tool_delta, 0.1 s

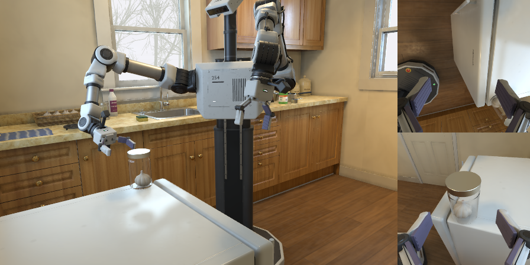R -284 266 1029, 73 34 -59, -63 0 -78, 96. L 154 164 854, -20 97 -16, -84 -26 -49, 96. Camera 1234, -1 20 98, 100 3 0

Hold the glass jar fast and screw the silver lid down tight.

R501499501 L500500500500500500500
